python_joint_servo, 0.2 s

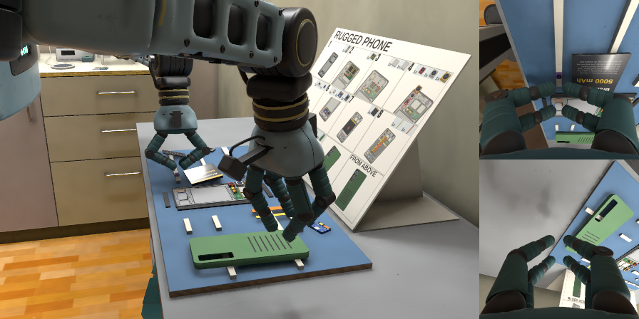R joints 114 73 -123 118 -91 67 103, 448 -291 116, 17 10 -98, -50 87 0, 12, tips 18 -14 131, 19 14 131, -19 14 131, -19 -14 131. L joints 58 47 -81 124 -112 76 74, 351 74 34, 0 -26 -97, 100 -1 0, 7, tips 19 11 109, 19 -11 109, -19 -12 109, -19 11 109. Torso joints 757. Base. Camera 264 -749 384, 23 90 -36, 97 -24 2
right.servo_j([1.996, 1.279, -2.148, 2.057, -1.590, 1.174, 1.802])
right.gripper.move(0.012)
right.move_thumb(0.018, -0.014, 0.131)
right.move_index(0.019, 0.014, 0.131)
right.move_middle(-0.019, 0.014, 0.131)
right.move_ring(-0.019, -0.014, 0.131)
left.servo_j([1.011, 0.826, -1.407, 2.172, -1.956, 1.321, 1.300])
left.gripper.move(0.007)
left.move_thumb(0.019, 0.011, 0.109)
left.move_index(0.019, -0.011, 0.109)
left.move_middle(-0.019, -0.012, 0.109)
left.move_ring(-0.019, 0.011, 0.109)
torso.move(0.757)
base.move(0.000, 0.000, 0.000)

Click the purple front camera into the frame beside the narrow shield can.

right.gripper.move(0.011)
right.move_thumb(0.018, -0.013, 0.132)
right.move_index(0.019, 0.013, 0.131)
left.servo_j([0.988, 0.822, -1.424, 2.153, -1.986, 1.296, 1.288])
left.move_thumb(0.019, 0.011, 0.108)
left.move_index(0.019, -0.011, 0.108)
left.move_ring(-0.019, 0.012, 0.109)
